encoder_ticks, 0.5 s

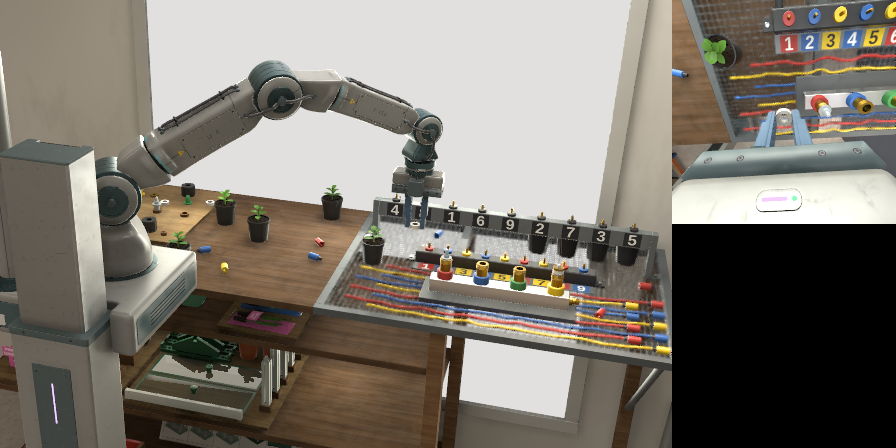R joints 62 54 11 61 -10 67 -53, 419 -555 161, -1 0 -100, 3 -100 0, 22. Torso joints 596. Base. Camera -1418 -854 962, 89 23 -40, 27 -96 3
2756,2660,2173,2739,1931,2808,1441,22,596,0,0,2048

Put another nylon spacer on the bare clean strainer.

2783,2830,2164,2431,1930,2937,1365,17,596,0,0,2048
